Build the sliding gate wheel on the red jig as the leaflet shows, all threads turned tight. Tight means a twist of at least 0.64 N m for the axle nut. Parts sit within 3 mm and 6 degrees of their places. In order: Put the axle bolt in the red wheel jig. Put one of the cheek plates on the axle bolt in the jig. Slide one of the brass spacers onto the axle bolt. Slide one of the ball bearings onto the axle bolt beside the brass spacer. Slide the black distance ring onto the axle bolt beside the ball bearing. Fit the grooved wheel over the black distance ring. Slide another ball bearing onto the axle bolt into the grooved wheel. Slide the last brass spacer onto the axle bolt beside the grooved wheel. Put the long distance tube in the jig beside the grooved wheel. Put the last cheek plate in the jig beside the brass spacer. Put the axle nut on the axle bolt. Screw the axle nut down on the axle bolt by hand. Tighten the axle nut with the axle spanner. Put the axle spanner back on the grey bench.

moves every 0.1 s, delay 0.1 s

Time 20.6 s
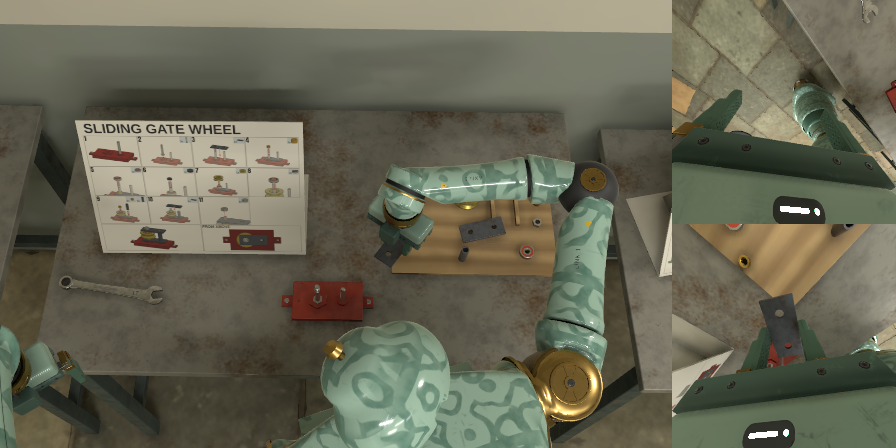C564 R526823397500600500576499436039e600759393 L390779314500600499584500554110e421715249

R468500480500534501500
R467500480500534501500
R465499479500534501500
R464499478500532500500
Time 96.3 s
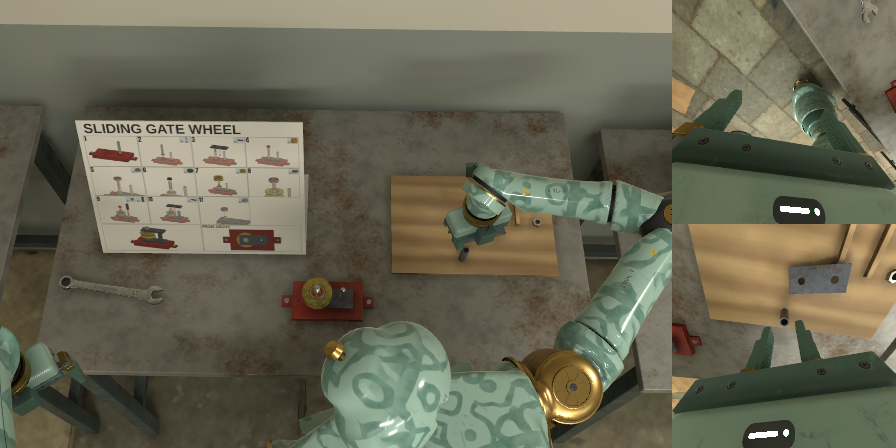C564 R563833402500600500594500534031e630762378 L390779314500600499584500554110e421715249

hold
hold
hold
hold
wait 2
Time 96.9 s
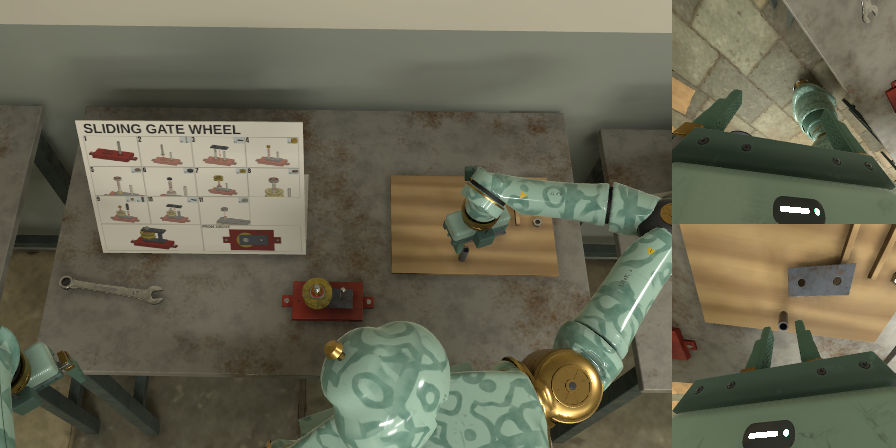C564 R564834402500600500594500534031e630762378 L390779314500600499584500554110e421715249

hold
R499505499
R499510498
R500514499
R501515499
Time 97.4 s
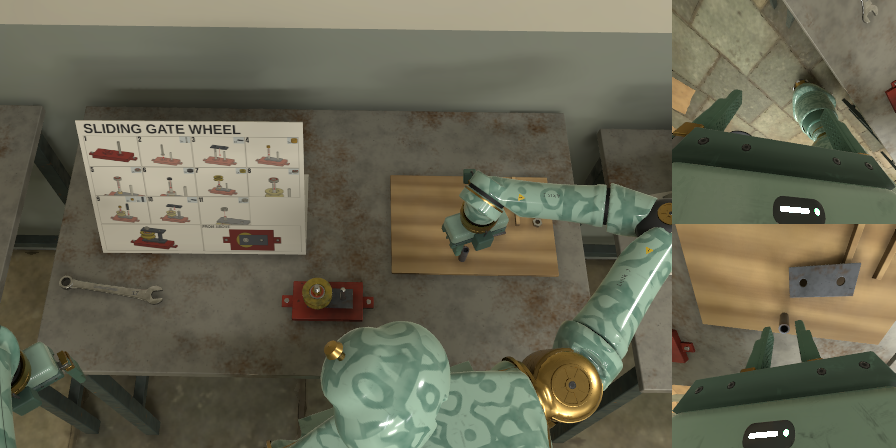C564 R563838402500600500594500534031e630764379 L390779314500600499584500554110e421715249

R500512499
R500507499
R500503500
hold
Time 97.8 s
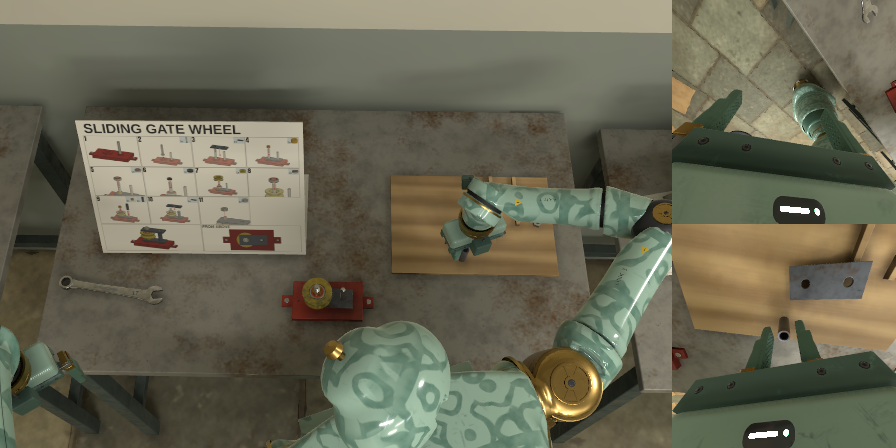C564 R563842402500600500594500534031e629765379 L390779314500600499584500554110e421715249

hold
R500499500500500500469
hold
hold
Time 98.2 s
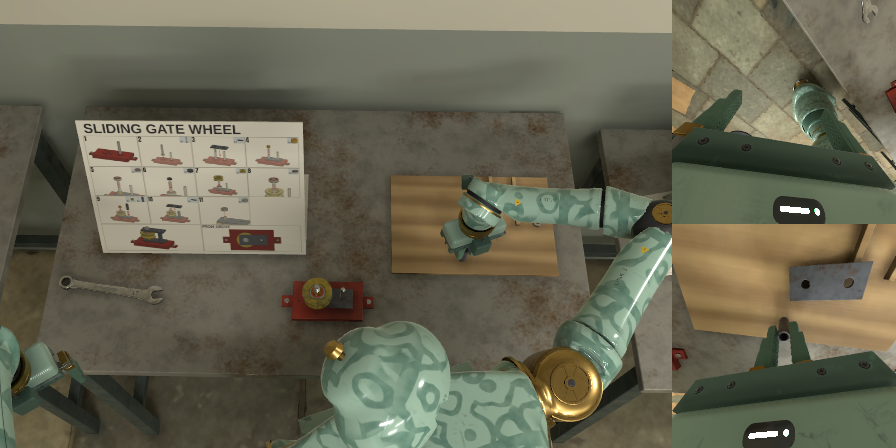C564 R563842402500600500594500534015e629765379 L390779314500600499584500554110e421715249

hold
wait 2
R500494499
R500487499500501500500
R499475499500506500500
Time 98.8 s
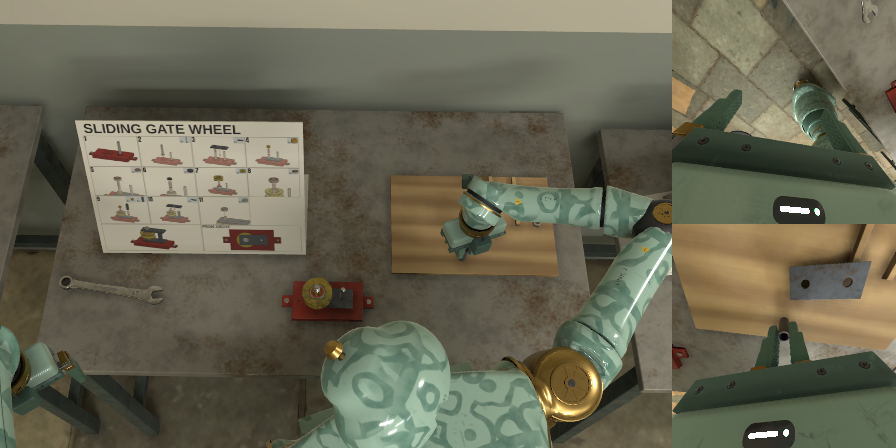C564 R563839402500600500594500534015e630765379 L390779314500600499584500554110e421715249

R496465498500513500500
R486458494500522500500
R474457490500528500500
R462467485499532500500e471482517
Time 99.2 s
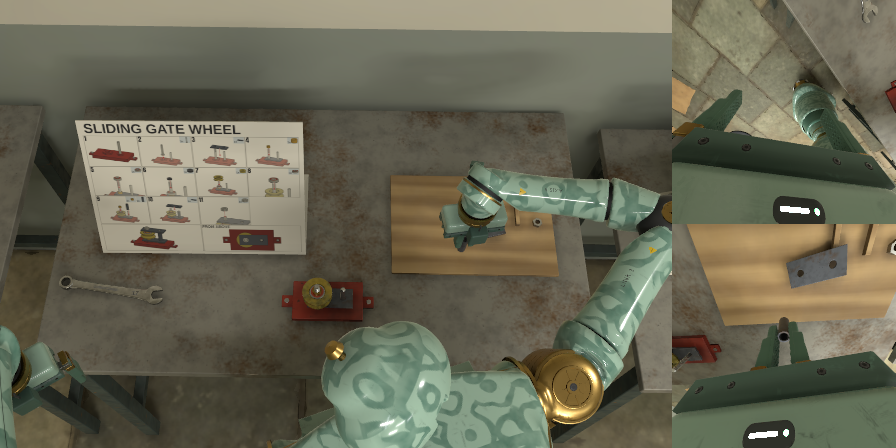C564 R557822399500600501600500504015e627758380 L390778314500600499584500554110e421715249

R455481483499534500500
R453491483499534500500
R453497482499534501500
R453500482500535501500
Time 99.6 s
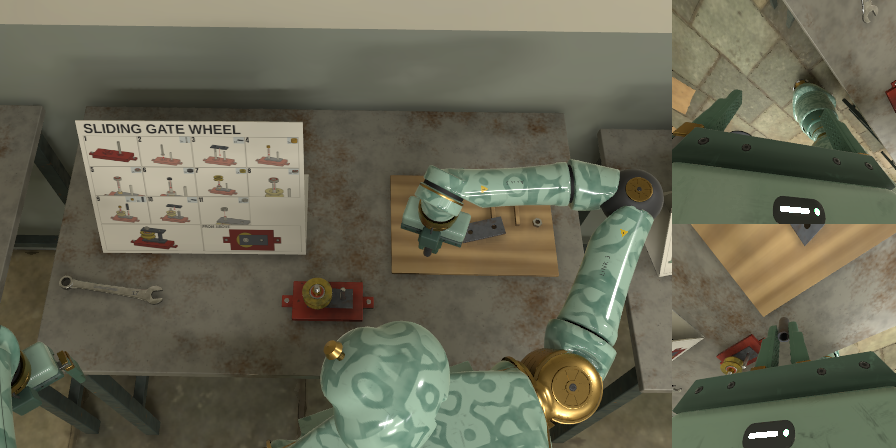C564 R537817392501600500589499454015e610755389 L390779314500600499584500554110e421715249

R451501481500535501500
R449501481500533501500
R449500481500531501500
R453501482500526501500
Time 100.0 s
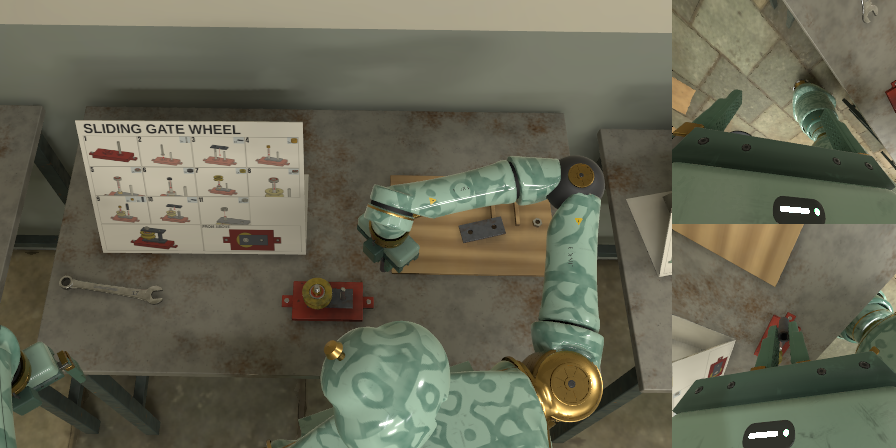C564 R516817383501600500555499417015e587756395 L390779314500600499584500554110e421715249

R459503484500519501500
R471510489500510501500
R483516494
R493515498
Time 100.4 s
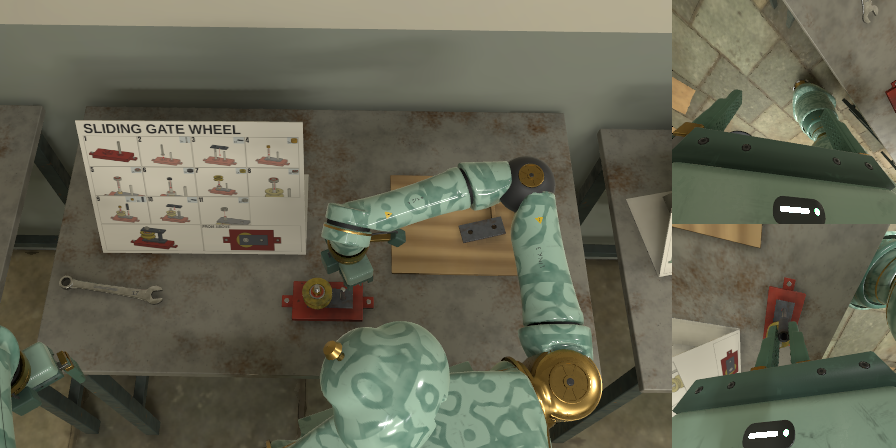C564 R503821378501600500540499408015e573760395 L389779314500600499584500554110e421715249

R498510500
R500505500
hold
hold
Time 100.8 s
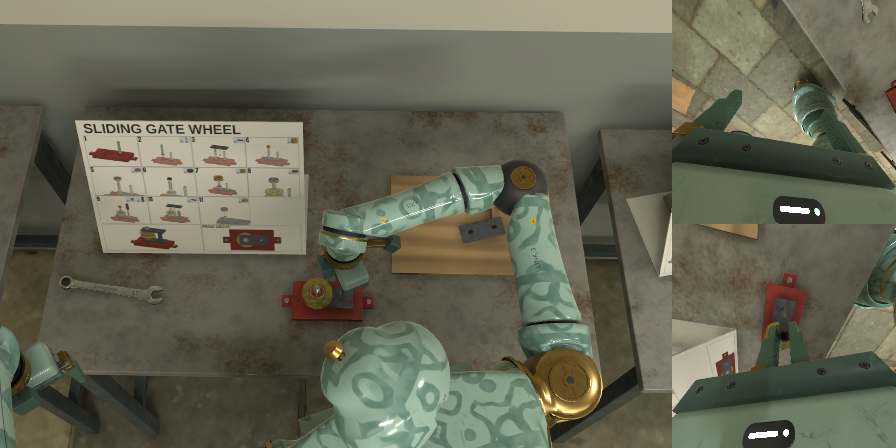C564 R502824378500600500540500408015e573762395 L390779314500600499584500554110e421715249

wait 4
R500501499
R500502499
R500503500
R500503500
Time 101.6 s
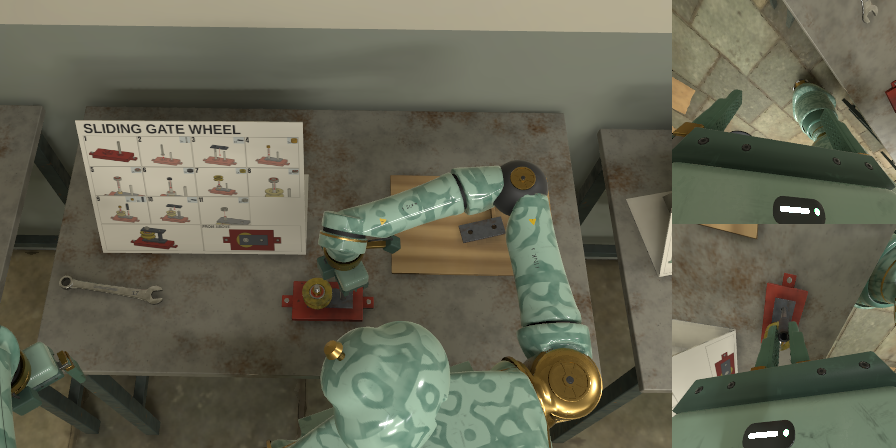C564 R502824378500600500540500408015e573762395 L390779314500600499584500554110e421715249

R500503500
R500503499
R500504499
R501505500
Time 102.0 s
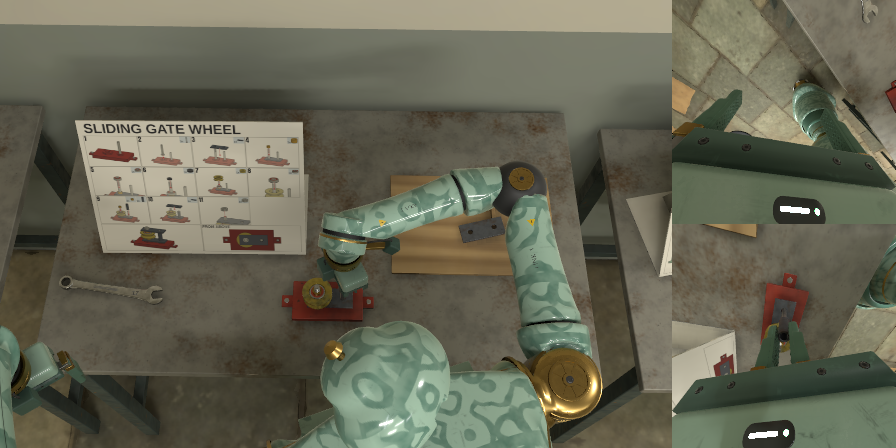C564 R502826378500600500540500408015e573763395 L390779314500600499584500554110e421715249

R501505500500501500500
R500505500
R500505499
R500505499
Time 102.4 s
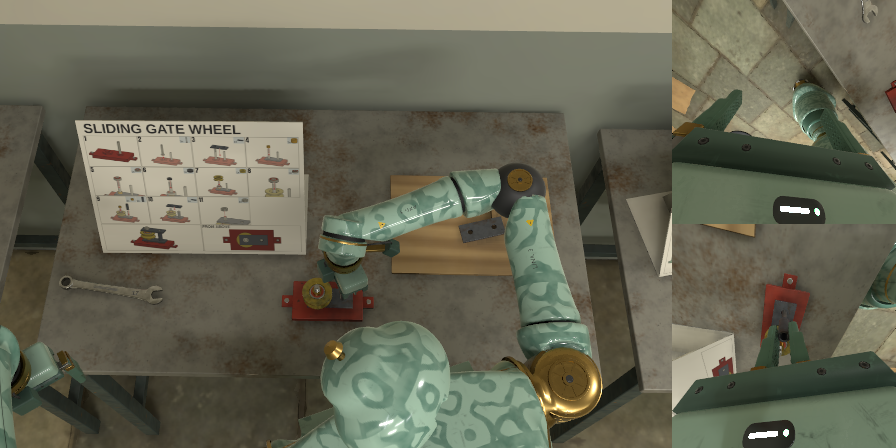C564 R502829378500600500539500408015e572765396 L390779314500600499584500554110e421715249

R500505500
R501504500
R501504500
R500505500
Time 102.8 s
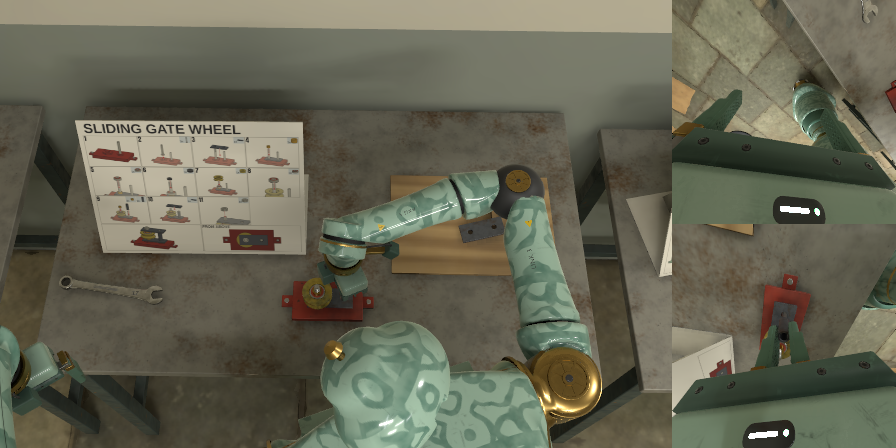C564 R502831378500600500539500408015e572766396 L390779314500600499584500554110e421715249

R500505500
R500505499
R500505499
R500505500
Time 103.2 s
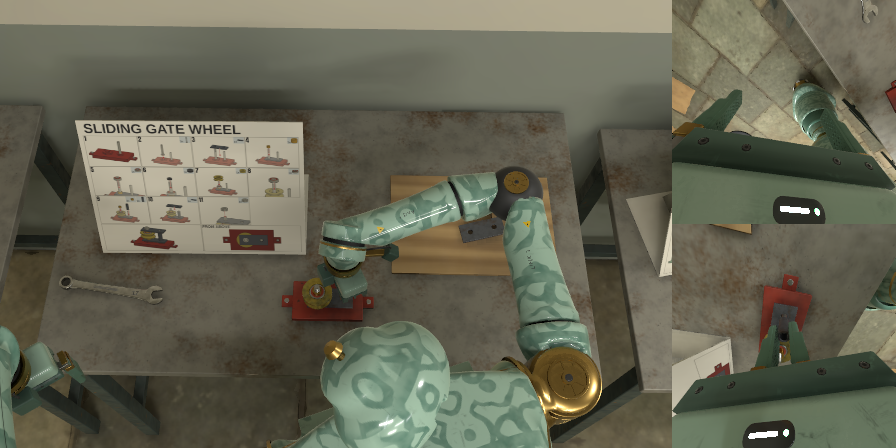C564 R502833378500600500539500408015e572768396 L390779314500600499584500554110e421715249

R501505500
R501505500
R500505500
R500505500
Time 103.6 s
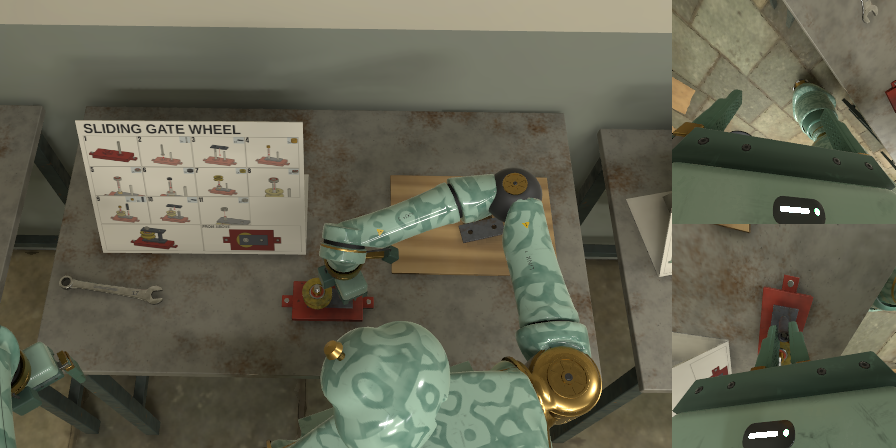C564 R502836378500600500539500408015e572769396 L390779314500600499584500554110e421715249

R501505500
R501505500
R500503500
R500501500
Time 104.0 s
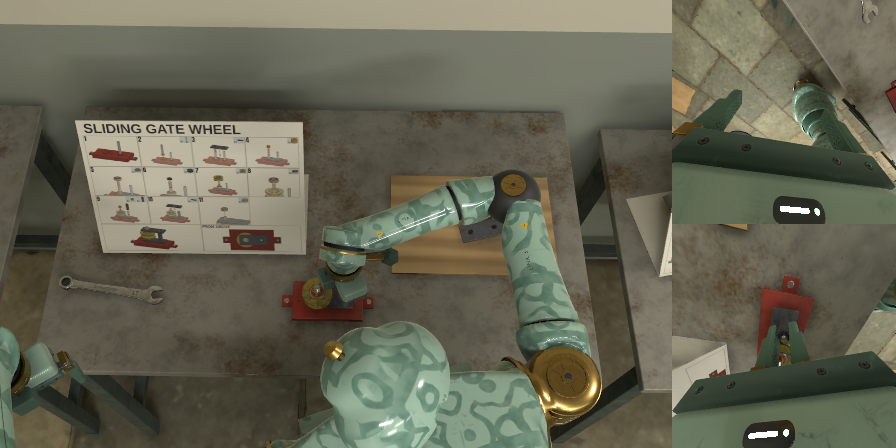C564 R502838378500600500539500408015e572770396 L390779314500600499584500554110e421715249

hold
hold
R500500500
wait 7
R500500500500500500511
hold
hold
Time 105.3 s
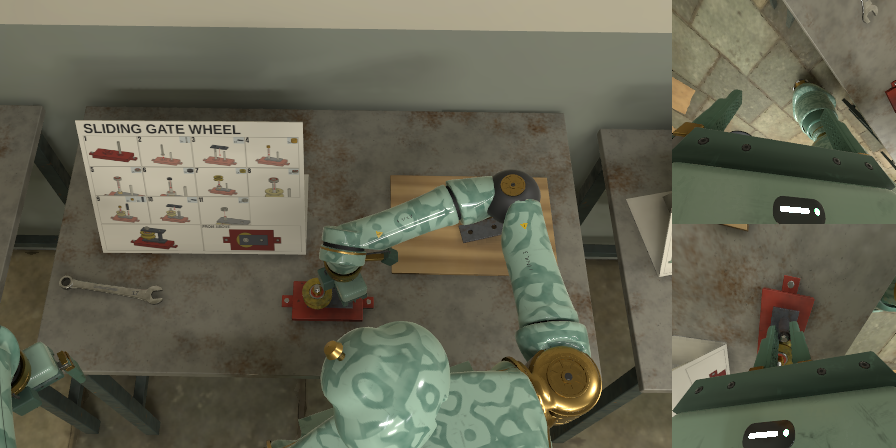C564 R502838378500600500539500408026e572770396 L390779314500600499584500554110e421715249

hold
R501498499
R501494499
R500486500
R500474500
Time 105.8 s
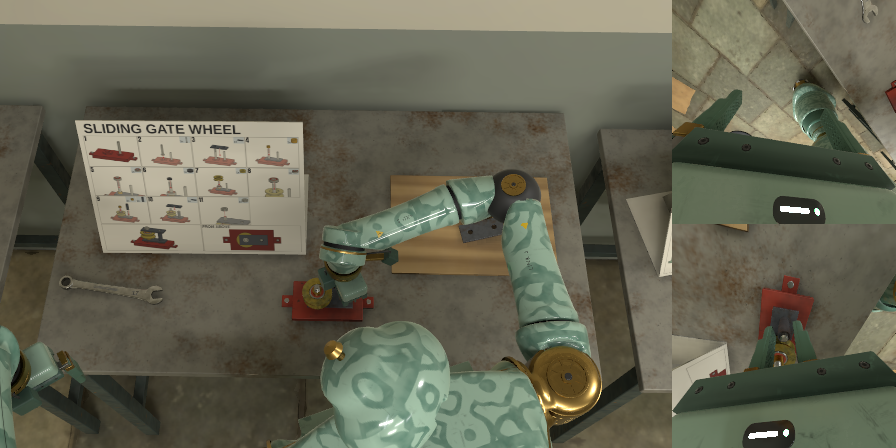C564 R502836378500600500539500408026e572768396 L390779314500600499584500554110e421715249

R504465501500500500508
R518466509500501500500
R534475518500503500509
R547488524500504500500
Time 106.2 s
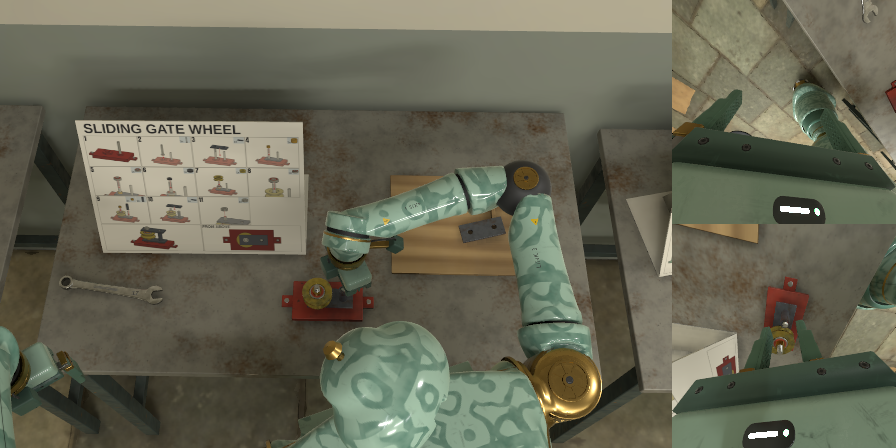C564 R507823381500600500538500408043e581760395 L389779314501600499584500554110e421715249

R554498528500504500508
R557503529500504499500
R557503529500505499505
R558503530500506499500
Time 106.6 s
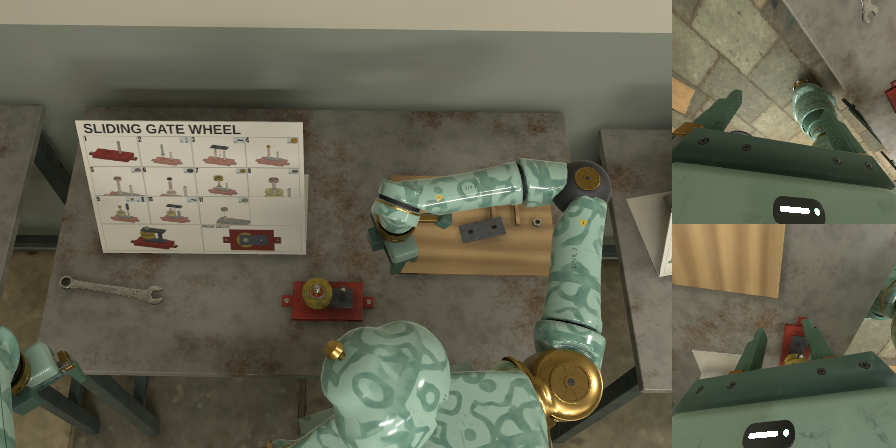C564 R530822393500600500532500405056e606760391 L390779314501600499584500554110e421715249

R558503530500505499500
R558503530500505499500
R557503530500505500500
R557504530500505500500
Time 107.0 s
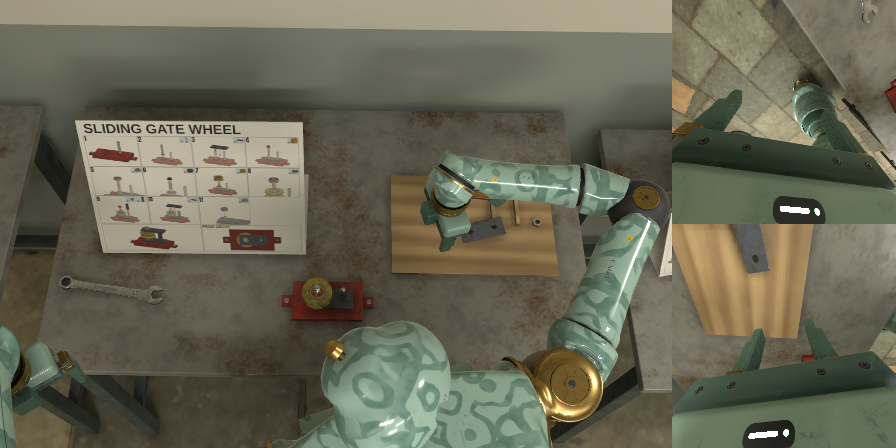C564 R551822405500600500526500403056e621761384 L390779314501600499584500554110e421715249

R553507528501505499500
R539520520
R523531512500502499500
R510533505500502499500
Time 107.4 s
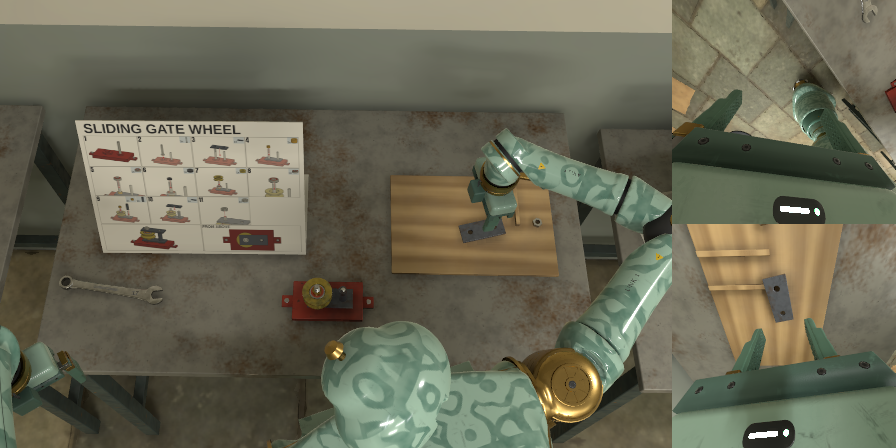C564 R573829416499600500520500402056e633766376 L390778314500600499584500554110e421715249

R503528502
R501519500
R501511500
R500505500
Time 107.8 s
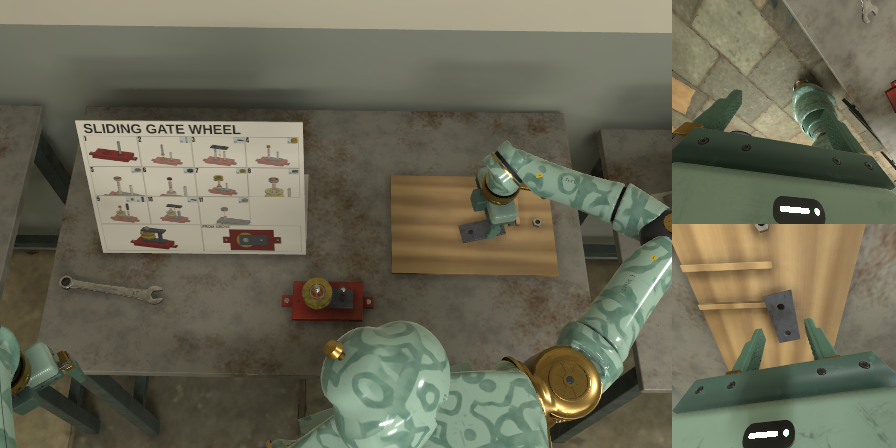C564 R575839417500600500518500402056e633769376 L390779314500600499584500554110e421715249

hold
hold
hold
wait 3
R498503499501500495500
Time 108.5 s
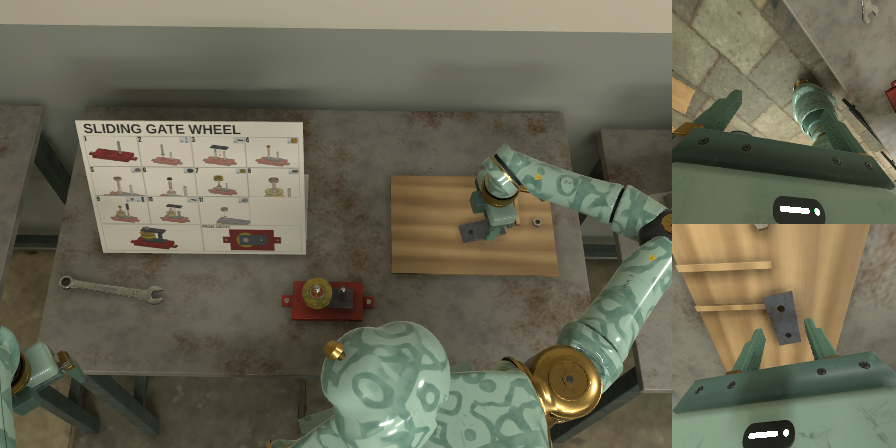C564 R575840417500600500518500402056e633769376 L390779314500600499584500554110e421715249

R497507498502500490500
R498512498502500489500
R501514499501500491500
R503511500
